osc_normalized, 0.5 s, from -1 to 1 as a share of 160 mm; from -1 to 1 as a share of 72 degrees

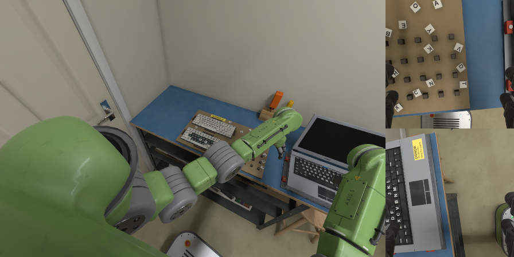R 539 -307 210, 13 -34 -93, -99 0 -14, 126, tips 18 -74 147, 18 74 147, -18 74 147, -18 -74 147. L 668 -14 140, 21 0 -98, 0 -100 0, 126, tips 18 74 147, 18 -74 147, -18 -74 147, -18 74 147. Base. Camera 98 41 783, 53 38 -75, 58 -81 0

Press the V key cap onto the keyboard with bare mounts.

[0.002, 0.009, 0.002, 0.000, 0.000, 0.000, -1.00, 0.000, 0.000, 0.000, 0.000, 0.000, 0.000, 0.000, 0.000, 0.000, 0.000, 0.000, 0.000, 0.002, 0.008, -0.001, 0.000, 0.000, 0.000, -1.00, 0.000, 0.000, 0.000, 0.000, 0.000, 0.000, 0.000, 0.000, 0.000, 0.000, 0.000, 0.000, 0.356, 0.877, 0.055]
